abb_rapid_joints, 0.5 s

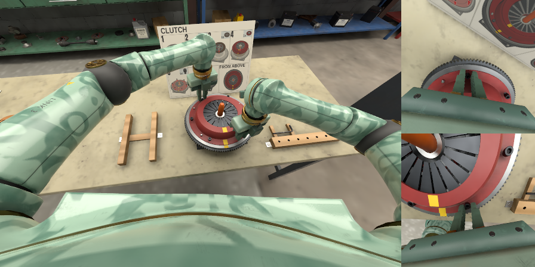R joints 61 39 -70 123 109 -125 95, 372 -147 82, 0 0 -100, 42 -91 0, 15. L joints 84 0 -86 51 109 -102 -71, 566 5 83, 0 0 -100, 43 -90 0, 15. Torso joints 350. Base. Camera 128 1 529, 49 1 -87, 2 -100 0
T_ROB_R: MoveAbsJ [61.4,39.4,-70.5,122.6,109.1,-125.0,95.2], vmax, fine, tool0;
T_ROB_R: g_MoveTo 14.7;
T_ROB_L: MoveAbsJ [83.6,-0.1,-86.3,51.3,109.4,-102.1,-71.4], vmax, fine, tool0;
T_ROB_L: g_MoveTo 14.7;
Set_torso [350.0];
Set_base [0.0,0.0,0.0];

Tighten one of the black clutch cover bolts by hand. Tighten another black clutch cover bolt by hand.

T_ROB_R: MoveAbsJ [58.1,38.4,-66.3,122.4,110.2,-129.8,64.2], vmax, fine, tool0;
T_ROB_R: g_MoveTo 11.6;
T_ROB_L: MoveAbsJ [84.8,1.1,-88.8,53.4,110.9,-100.2,-38.6], vmax, fine, tool0;
T_ROB_L: g_MoveTo 7.1;
